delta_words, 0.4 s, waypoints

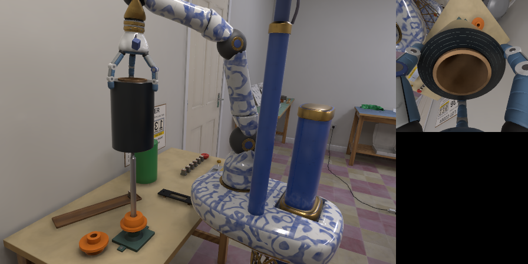R -194 92 806, -4 100 -1, -97 -4 22, 124, tips 0 -71 147, 60 35 147, -59 35 147. Base. Camera 651, 2 28 96, 100 -6 0

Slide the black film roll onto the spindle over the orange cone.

R left 2 down 150 away 5 tipaway 0 close 15t500537500i452472493m547472493 B500500500
